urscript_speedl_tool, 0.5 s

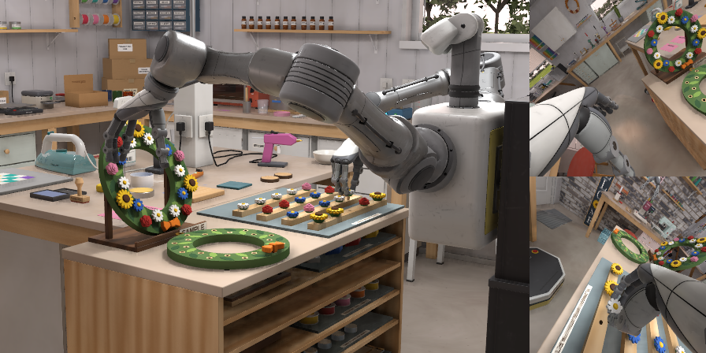R 241 472 2290, 0 100 0, -70 0 -72, 23, tips 15 31 134, 26 70 135, 7 69 135, -11 45 63. L -239 269 1595, 0 100 0, 84 0 -54, 104, tips 9 10 133, 25 -112 135, 6 -113 135, -11 -113 131. Base. Camera 1421, 0 19 98, 100 -1 0

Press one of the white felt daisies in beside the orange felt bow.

speedl(in_tool([0.045, 0.211, -0.021, 0.00, 0.00, 0.00]), a=5) # right
rq_move(235) # right
set_thumb([0.000, 0.000, 0.000]) # right
set_index([0.000, 0.000, 0.000]) # right
set_middle([0.000, 0.000, 0.000]) # right
set_ring([0.000, 0.002, -0.004]) # right
speedl(in_tool([-0.001, 0.000, 0.000, 0.00, 0.00, 0.00]), a=5) # left
rq_move(0) # left
set_thumb([0.000, 0.000, 0.000]) # left
set_index([0.000, 0.000, 0.000]) # left
set_middle([0.000, 0.000, 0.000]) # left
set_ring([0.000, 0.000, 0.000]) # left
set_base([0.000, 0.000, 0.000])
